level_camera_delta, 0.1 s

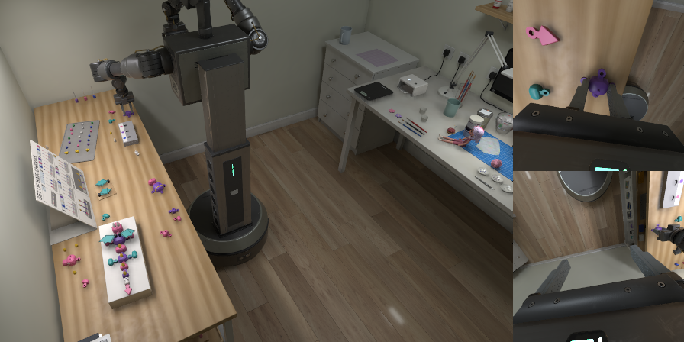R -443 882 1981, 0 100 0, -89 0 -45, 110. L -796 1274 1925, 0 100 0, 93 0 38, 34. Base. Camera 1299, 0 68 73, 100 0 0

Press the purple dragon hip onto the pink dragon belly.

R500500500 L500499500500499500466 B500500500
